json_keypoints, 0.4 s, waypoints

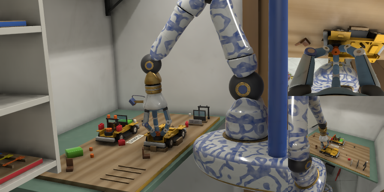R 371 53 76, -3 -3 -100, -45 -89 4, 18, tips 0 -18 145, 14 9 146, -15 9 146. Base. Camera -203 1212 471, 46 -86 -20, -89 -46 -6
{"arm": {"points": [374.5, 55.9, 196.0, 379.2, 69.8, 75.4, 362.2, 35.6, 76.9], "thumb": [0.0, -17.6, 145.5], "index": [13.7, 8.7, 145.7], "middle": [-15.1, 8.8, 146.1]}, "base": [0.0, 0.0, 0.000]}

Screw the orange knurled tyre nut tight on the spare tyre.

{"arm": {"points": [374.0, 56.1, 197.0, 379.6, 70.5, 76.3, 361.2, 34.7, 77.9], "thumb": [0.0, -18.6, 145.5], "index": [14.9, 9.3, 145.9], "middle": [-16.5, 9.7, 146.3]}, "base": [0.1, 0.1, 0.000]}
